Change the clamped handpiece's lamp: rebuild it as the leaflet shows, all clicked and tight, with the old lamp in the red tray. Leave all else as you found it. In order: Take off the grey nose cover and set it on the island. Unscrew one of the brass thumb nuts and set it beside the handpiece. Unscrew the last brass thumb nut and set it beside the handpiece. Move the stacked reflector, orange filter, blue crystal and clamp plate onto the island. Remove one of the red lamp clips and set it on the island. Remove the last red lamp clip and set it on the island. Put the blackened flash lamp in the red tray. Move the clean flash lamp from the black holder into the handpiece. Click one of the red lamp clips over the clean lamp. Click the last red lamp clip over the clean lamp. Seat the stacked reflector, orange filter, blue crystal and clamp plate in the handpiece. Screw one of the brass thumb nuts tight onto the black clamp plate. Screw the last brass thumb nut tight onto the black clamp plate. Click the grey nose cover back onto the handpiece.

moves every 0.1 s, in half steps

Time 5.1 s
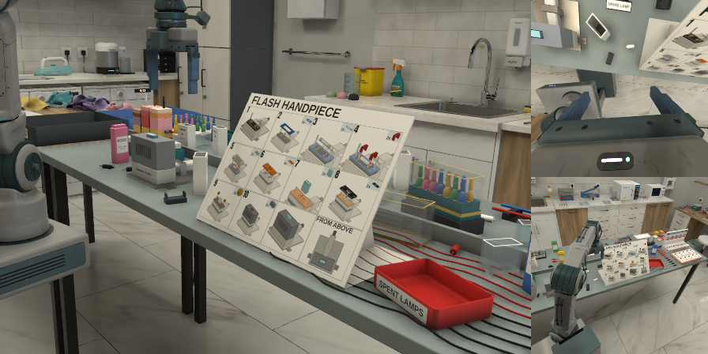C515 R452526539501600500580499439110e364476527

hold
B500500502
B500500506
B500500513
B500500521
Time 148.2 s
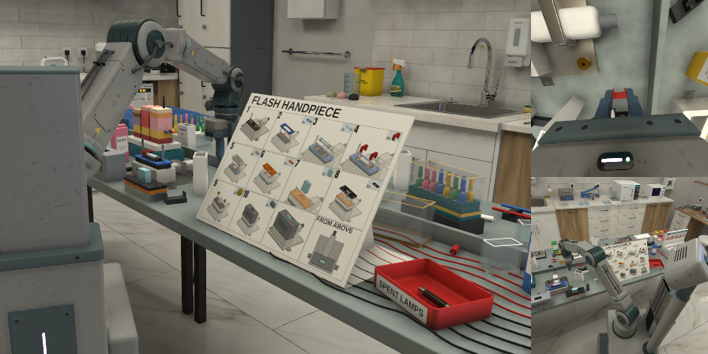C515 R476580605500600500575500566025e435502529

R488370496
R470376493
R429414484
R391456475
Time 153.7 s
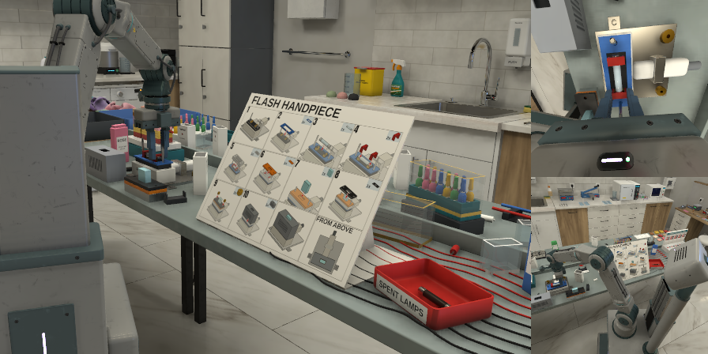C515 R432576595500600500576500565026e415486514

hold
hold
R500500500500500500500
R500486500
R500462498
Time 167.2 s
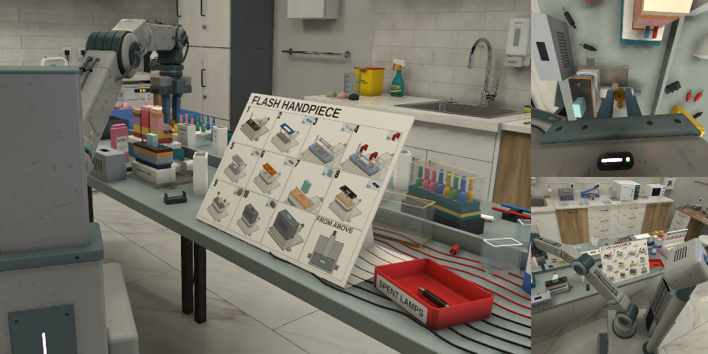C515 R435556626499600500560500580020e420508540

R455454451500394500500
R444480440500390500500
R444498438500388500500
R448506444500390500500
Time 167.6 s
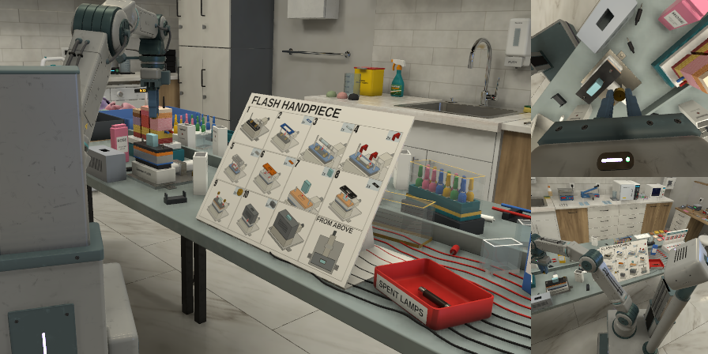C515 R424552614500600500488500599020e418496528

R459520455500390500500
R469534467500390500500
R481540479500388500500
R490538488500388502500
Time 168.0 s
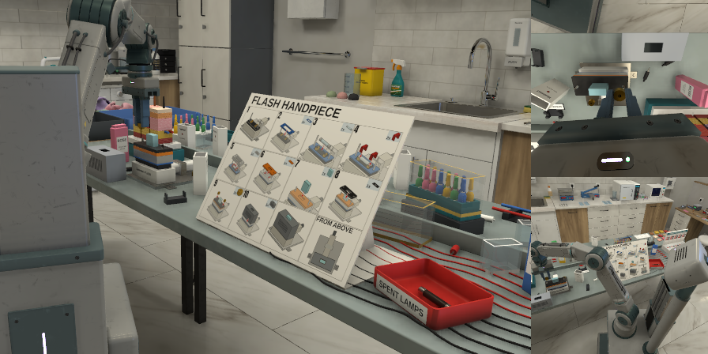C515 R419558608501600500428500570020e418491520

R496534496500390502500
R498528500500398502500
R500514500500432500500
hold
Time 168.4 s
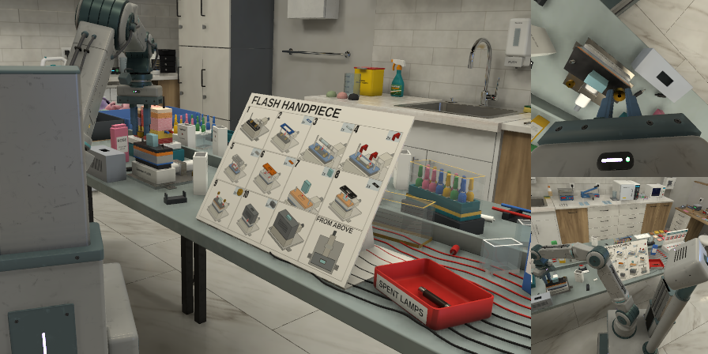C515 R418563608500600500400500509020e422491521

hold
R500500500500500500500
hold
R500500502
R500500506
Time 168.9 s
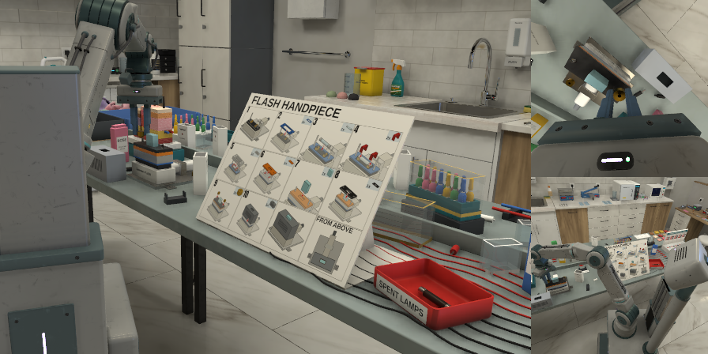C515 R418563608500600500400500508020e422491521

R500502510
R500504512
R500504512
R500502512
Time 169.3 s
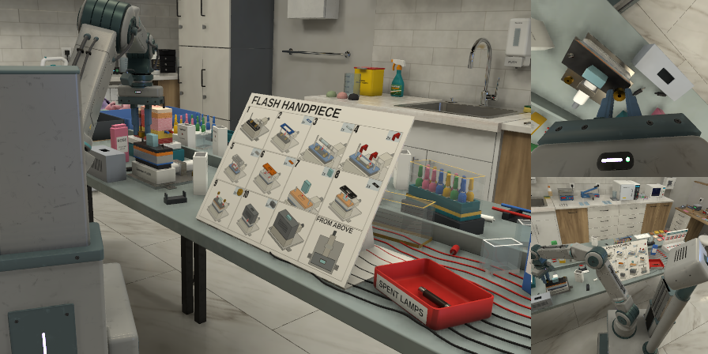C515 R418564610500600500400500508020e422493523

R500506508
R500510502
R500512500
R500512500
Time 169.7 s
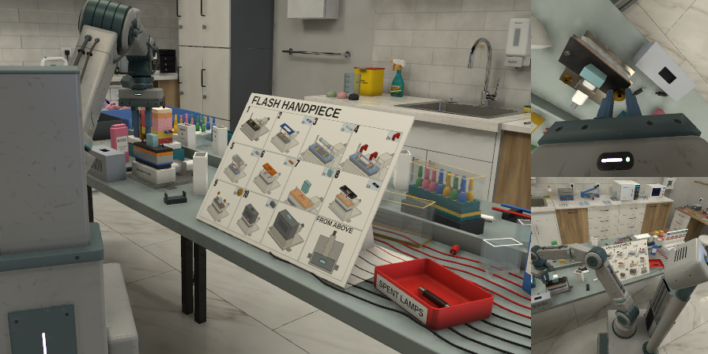C515 R419566611500600500400500508020e423494524

R500512500
R500512500
R500510500
R500500500
hold
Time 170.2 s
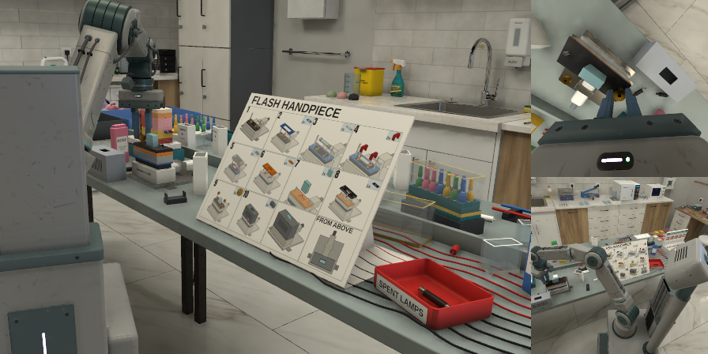C515 R418567611500600500400500508020e423494524

hold
hold
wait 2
R500502500500550500500
R500502500500600500500
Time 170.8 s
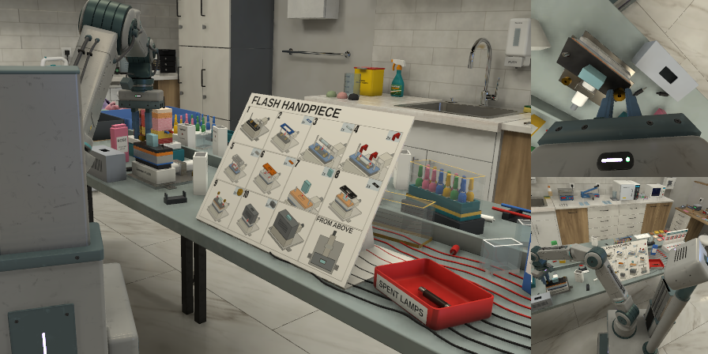C515 R419567611500600500401500510020e422494524

R500502500500626500500
R500504500500628500500
R500504500500630500500
R500504500498630500500
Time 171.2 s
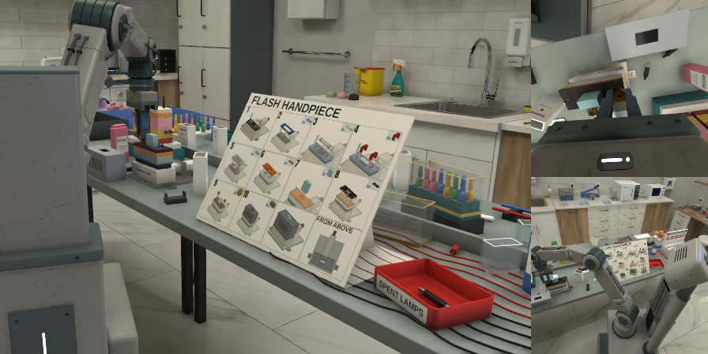C515 R419567611500600500443500582020e417493524

R498504500498630500500
R498504500498628498500
R498504502498628498500
R498504502498630500500
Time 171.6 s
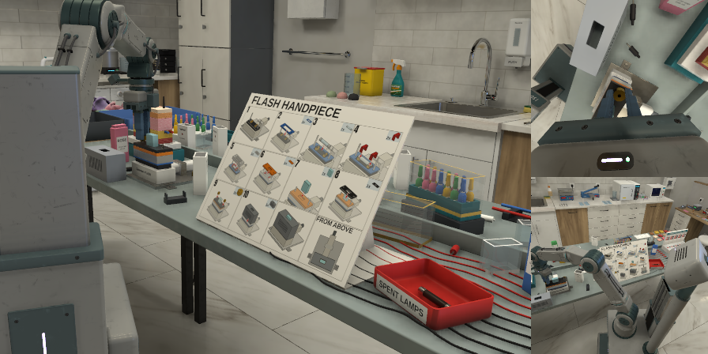C515 R419567611500600500529500596020e413492524

R498504502500630500500
R500504502500630500500
R500504502498628500500
R500504502498628500500
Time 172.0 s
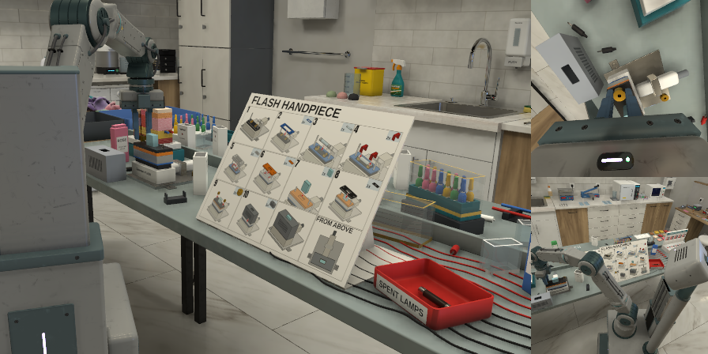C515 R419567611500600500596500526020e408492525

R500504502500630500500
R500504502500630500500
R500504502498630500500
R500504502498630498500
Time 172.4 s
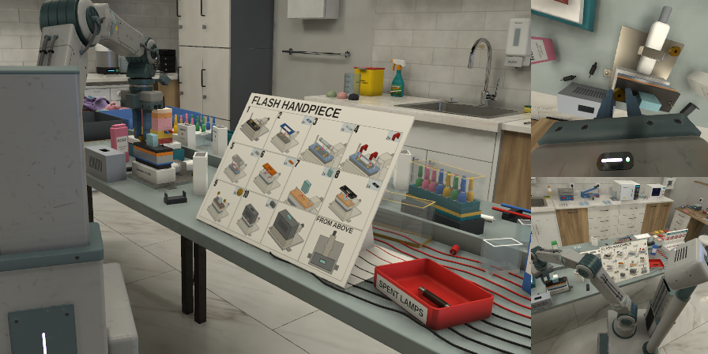C515 R418567611499600500587501451020e403493525

R500504502498630498500
R500504502500628498500
R500504502500628498500
R500506502498630500500
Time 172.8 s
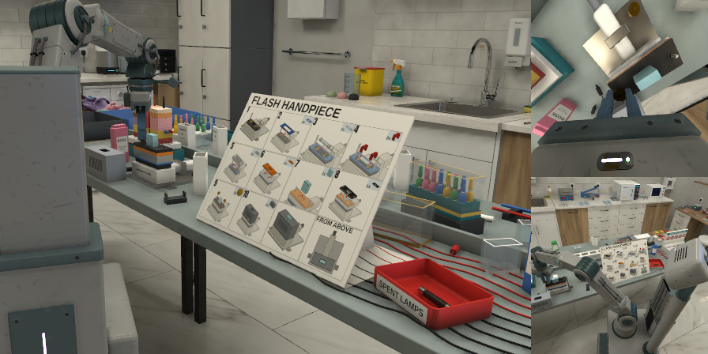C515 R418567611500600500505500400020e398494526

R500506502498630500500
R500506502498630498500
R500506502498628498500
R500506502498628498500
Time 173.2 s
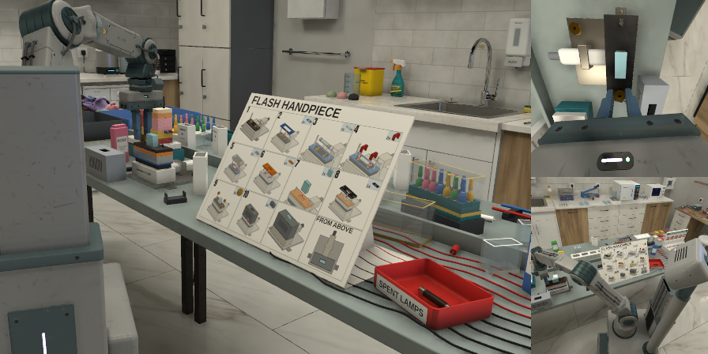C515 R418567611500600500424500434020e393496527

R500506502498630500500
R500506500498622500500
R500506500498580500500
hold
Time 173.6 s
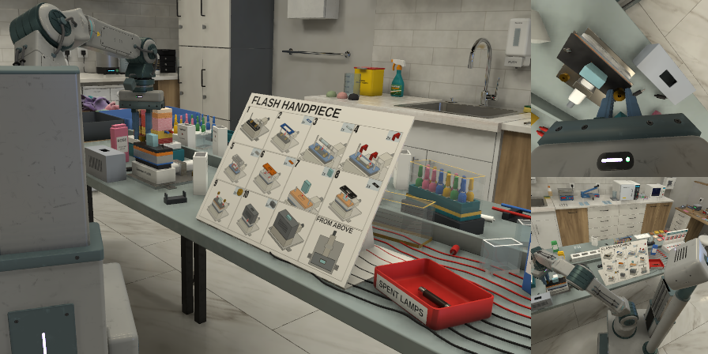C515 R419567611500600500400500506020e388498529

hold
hold
R500500500500500500500
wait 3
R500500500500500500512
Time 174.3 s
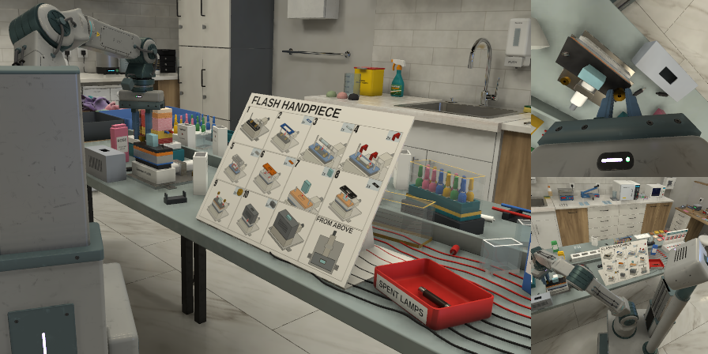C515 R419567611500600500400500509020e388498529

hold
hold
hold
R500502500500480500500
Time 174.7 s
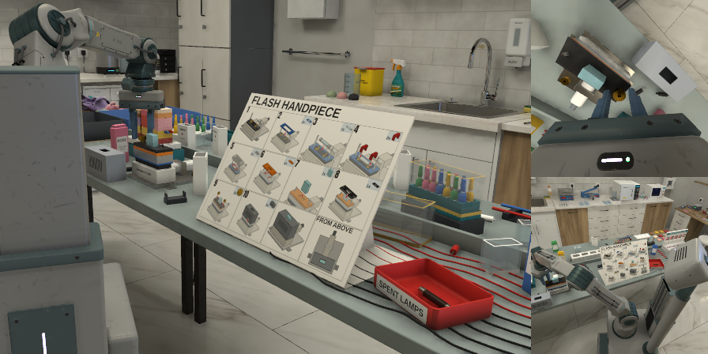C515 R419567611500600500400500508032e388498529

R500504500500434500500
R500504500500394500500
R500500500500374500500
R500498500500372500500
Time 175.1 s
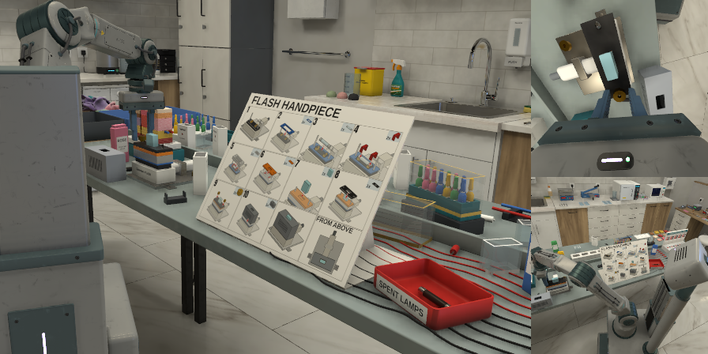C515 R418567611500600500414500450032e392496528

R500500500502372500500
R500500500502372502500
R500500500500370502500
R500498500500370500500
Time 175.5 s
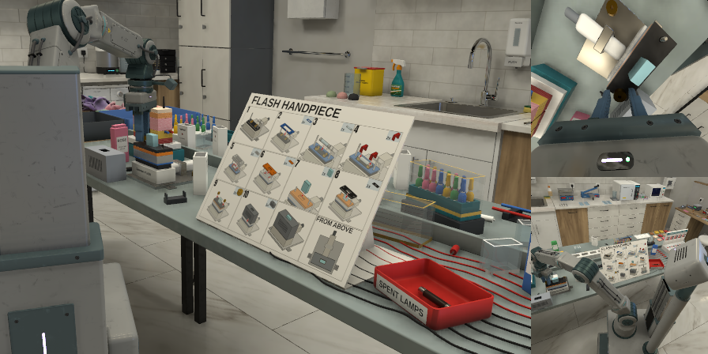C515 R418567611500600500497500400032e397494526

R500498500500372500500
R500498500500372502500
R500500500500372502500
R500500500502370502500
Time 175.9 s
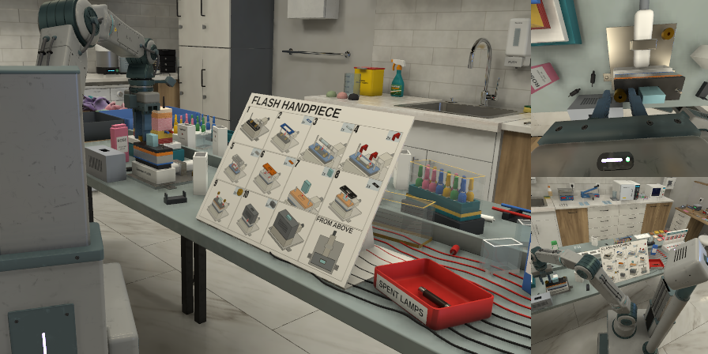C515 R418567611500600500576500435032e403493526

R500500498502370500500
R500500500500372500500
R500500500500372500500
R500500500500372500500
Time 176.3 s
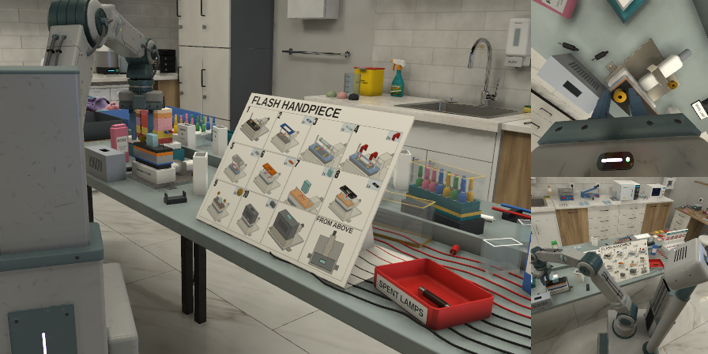C515 R418567611500600500598500519032e408493525

R502500500500370500500
R500500500500370502500
R500500500500372502500
R500498500500372502500
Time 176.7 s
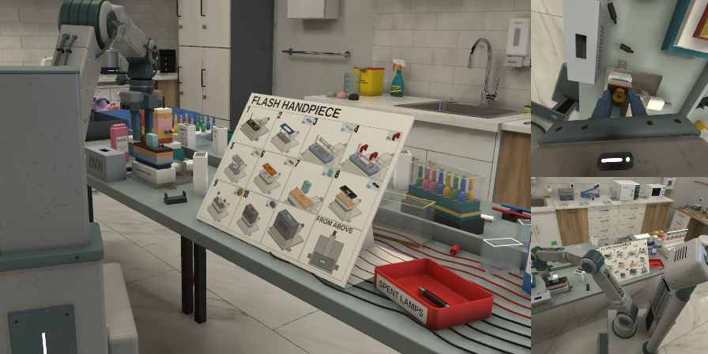C515 R418567611500600500546501589032e412493525

R500500500502372500500
R500500500502372500500
R500500498500370500500
R500498500500388500480
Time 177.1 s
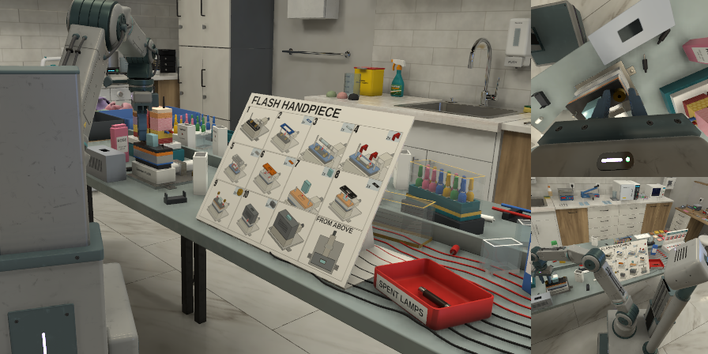C515 R418567611500600500460501592032e417493524

R500500502500436500500
hold
R500500500500498500500
hold
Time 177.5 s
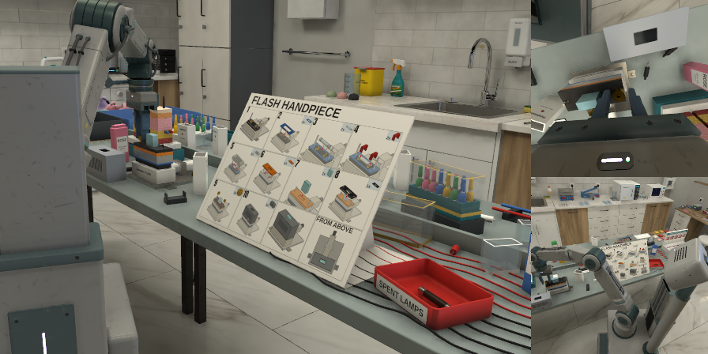C515 R418567611500600500444500583032e418493524

hold
hold
hold
R500500500500518500500
R498500500500564500500
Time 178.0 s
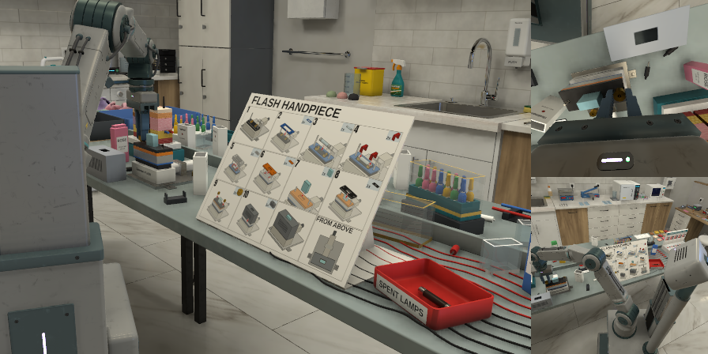C515 R419567611500600500448501585021e418493524

R498500500500606500500
R498500500500626500500
R498500500500628500500
R498500502500630500500
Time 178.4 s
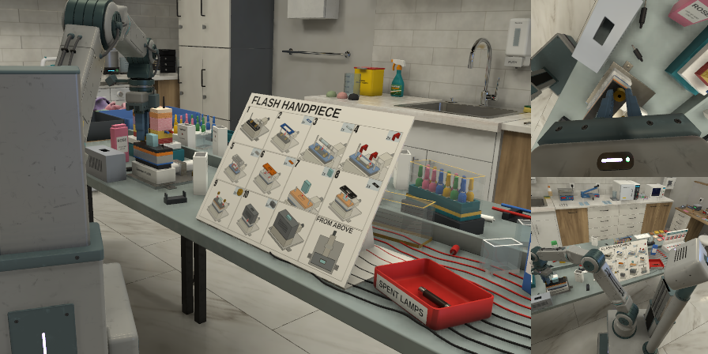C515 R419567611500600500524500597021e414492524

R500500502498630500500
R500500502498630500500
R500500502500628498500
R500500502500628498500
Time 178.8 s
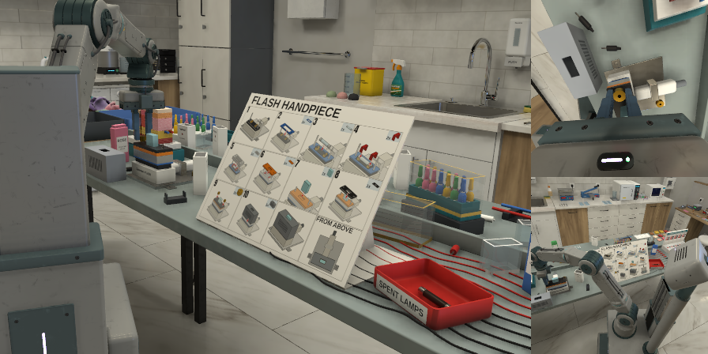C515 R419567611500600500586501551021e409492525

R500500502500628500500
R500500502500630500500
R500502502500630500500
R500502502498630500500
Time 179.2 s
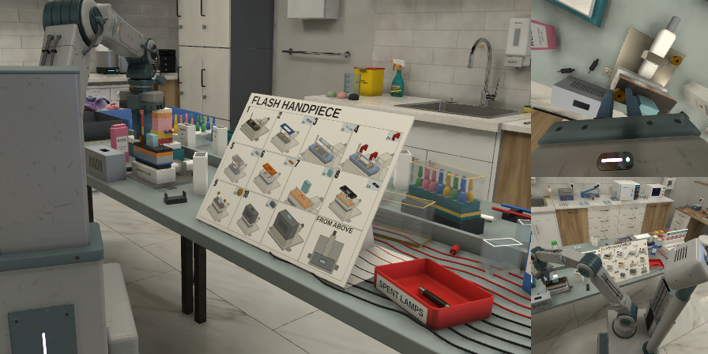C515 R419567611500600500589501454020e405493525

R500502502498616500500
R500502502500586498500
R500502502500558498500
R500502502500544500500
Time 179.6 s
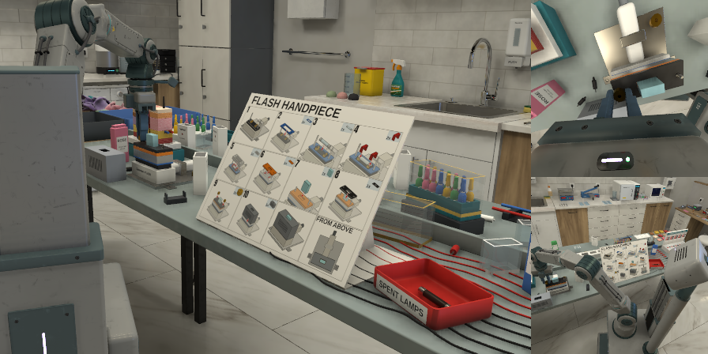C515 R418567611500600500547500412020e401493526

R500502502500542500500
R500502502500542500500
R500502502500556500500
R500502502498586500500
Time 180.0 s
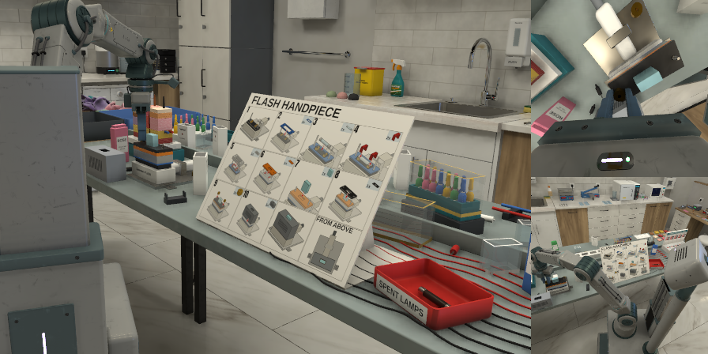C515 R418567611500600501513501401020e399494526

R500502502498612500500
R500502502498626500500
R500502502498610498500
R500502502498564500500
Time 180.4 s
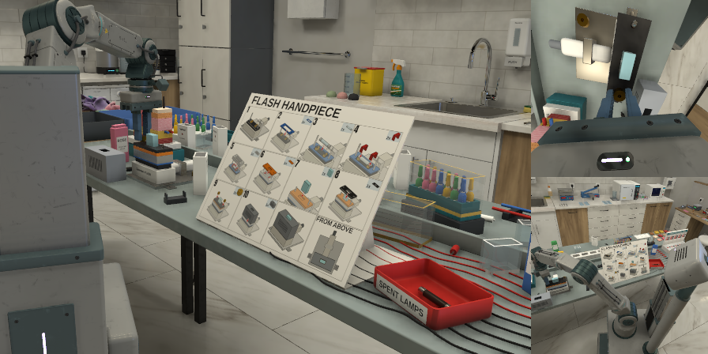C515 R419567611500600500439500421020e395495527

R500502502500522500500
hold
R500502502500500500500
hold
R500502502500500500512
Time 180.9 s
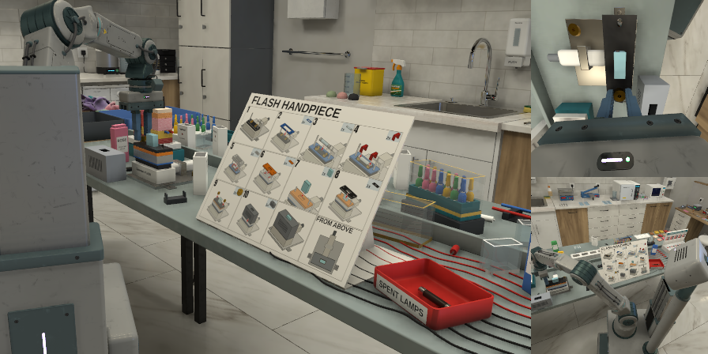C515 R419567611500600500431500428020e394495527

hold
hold
hold
R500500498500496500500
R500500500500458500500
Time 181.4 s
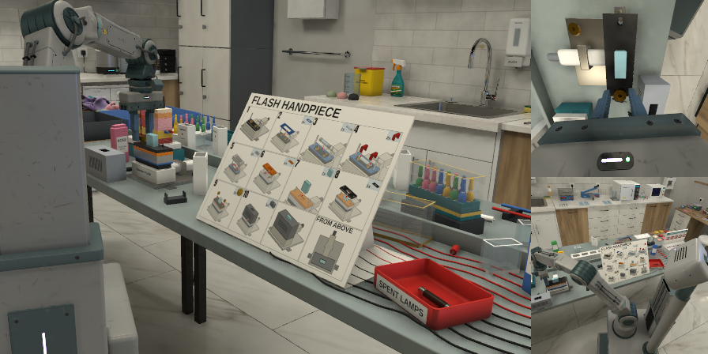C515 R418567611500600500431500427032e394496527

R500500500500412500500
R502498500502380500500
R500498498502372502500
R500498498500370502500
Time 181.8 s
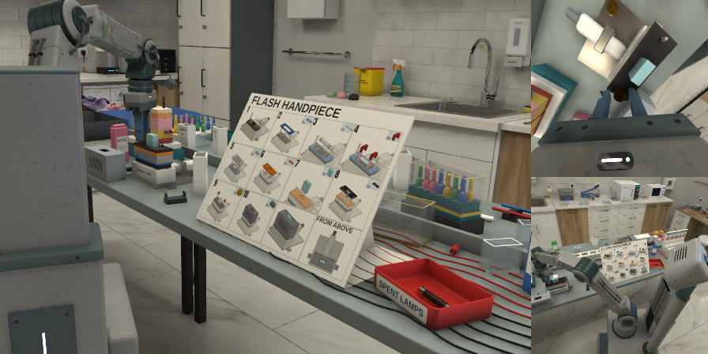C515 R418567611500600501497501400032e398494526

R500500500500372500500
R500502502500372500500
R500500500500372500500
R502500500500370502500
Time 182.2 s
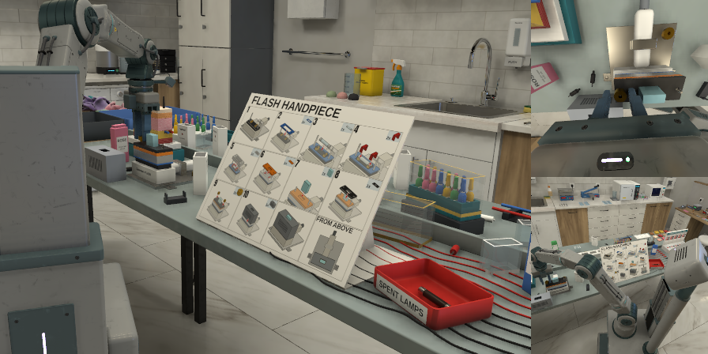C515 R418567611500600500576500435032e404493526

R500498500500370502500
R500498500502372502500
R500500500502372500500
R500500498500372500500
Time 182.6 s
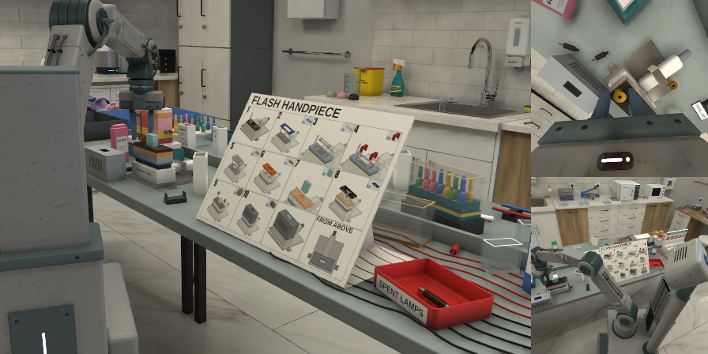C515 R419567611500600500598500519032e409493525

R500500500500370500500
R500500500500370500500
R500500500500372500500
R500500500500372500500
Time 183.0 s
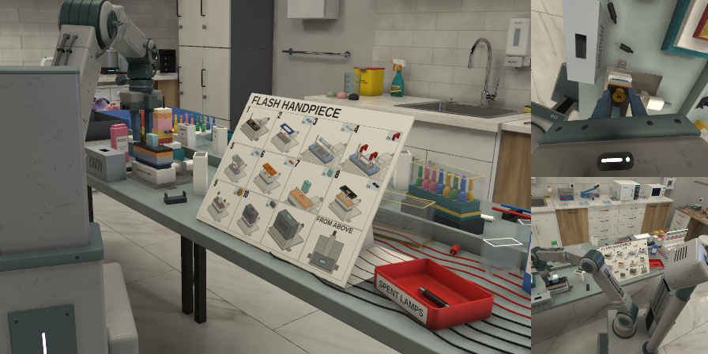C515 R419567611500600500556500583032e413493525

R500500500500372502500
R502500500500372502500
R500500500500370502500
R500500500502370500500
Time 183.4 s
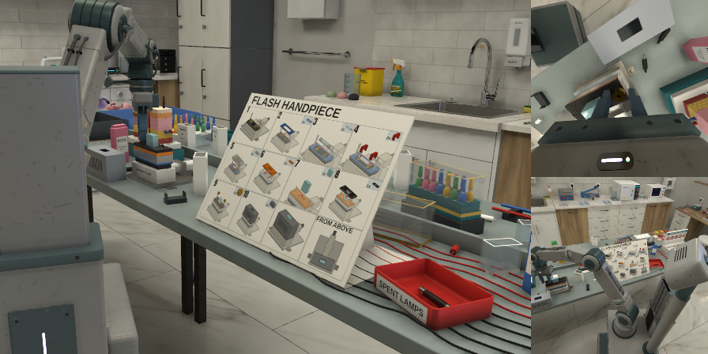C515 R418567611500600499460501591032e418493525

R500500498502374500480
R500498498500412500500
R500498500500460500500
hold
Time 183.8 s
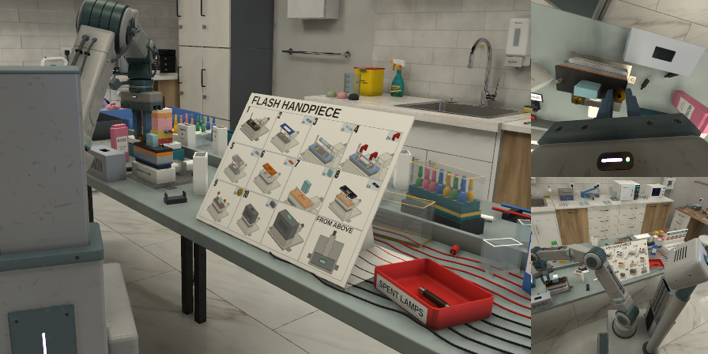C515 R419567611500600500414500551020e421493524

R500500500500502500500
R500500500500540500490
R500500500500588500500
R500500500500620500500
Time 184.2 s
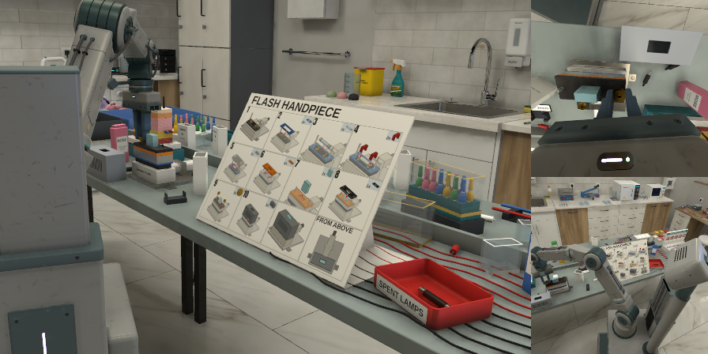C515 R419567611500600500431500572020e420493524

R500500500500628500500
R498500500500630500500
R498500500500630500500
R498500502500630500500
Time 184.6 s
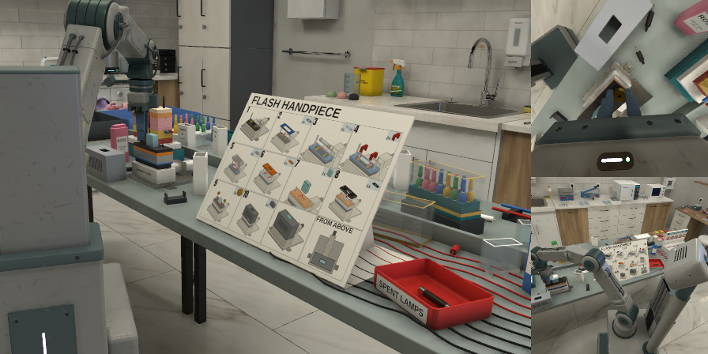C515 R419567611500600500502500600020e415493524

R498500502498628500500
R500500502498628500500
R500500502498628500500
R500500502498630500500
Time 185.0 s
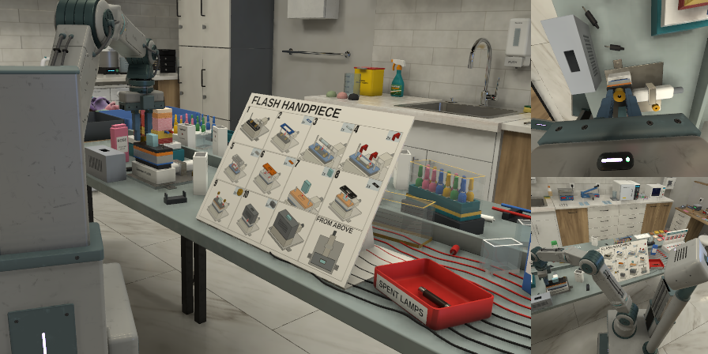C515 R419567611500600500580500561020e410492524

R500500502498630500500
R500500502498630500500
R500500502500628498500
R500500502500628498500
